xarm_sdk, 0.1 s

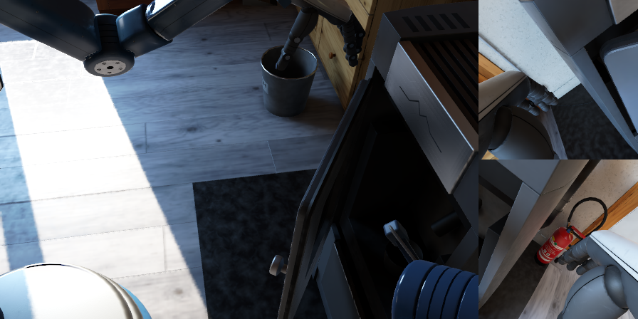R 780 -293 791, 0 0 -100, 100 0 0, 136, tips 21 -15 175, 30 148 177, 6 149 178, -18 150 173, -40 147 146. L 749 349 833, 0 0 -100, -100 0 0, 136, tips 21 15 175, 30 -148 177, 6 -149 178, -18 -150 173, -40 -147 146. Camera 432 -455 1431, 12 66 -74, 99 -16 2
right.set_servo_cartesian([779.6, -293.5, 790.6, -179.9, 0.0, 90.0])
right.set_gripper_position(850)
right.move_thumb(21.2, -15.5, 175.3)
right.move_index(30.0, 148.4, 177.0)
right.move_middle(5.6, 149.1, 178.0)
right.move_ring(-17.8, 149.7, 172.7)
right.move_little(-39.9, 147.0, 145.9)
left.set_servo_cartesian([748.7, 348.5, 833.4, 179.9, 0.0, -90.0])
left.set_gripper_position(850)
left.move_thumb(21.3, 15.4, 175.3)
left.move_index(29.9, -148.5, 177.0)
left.move_middle(5.7, -149.0, 177.9)
left.move_ring(-17.8, -150.0, 172.6)
left.move_little(-39.9, -147.0, 145.9)

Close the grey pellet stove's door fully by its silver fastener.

pass
